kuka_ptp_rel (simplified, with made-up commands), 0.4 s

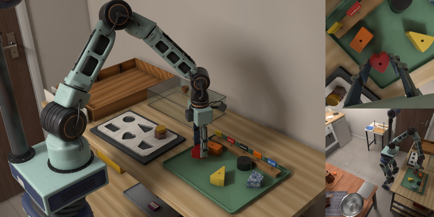R joints -7 36 -32 109 27 42 -17, 476 -145 67, 0 0 -100, -39 -92 0, 55. Torso joints 396. Base. Camera -410 -1037 947, 55 68 -49, 76 -65 -5

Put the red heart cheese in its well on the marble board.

PTP_REL {A1 -9.68, A2 -9.81, A3 -2.97, A4 4.90, A5 -6.78, A6 3.12, A7 6.75}
GRIP(51.5)
